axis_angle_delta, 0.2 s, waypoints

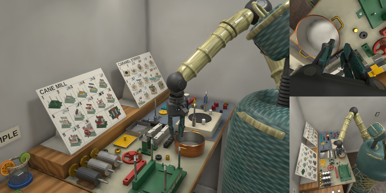R 466 61 103, -1 -1 -100, 47 88 -1, 28. Base. Camera -284 712 632, 79 -51 -34, -55 -83 -3

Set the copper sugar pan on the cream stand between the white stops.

position: 0.0 0.1 -1.1; rotation: 0.79 -0.61 0.06 0.3
base: 0.0 0.0 0.0
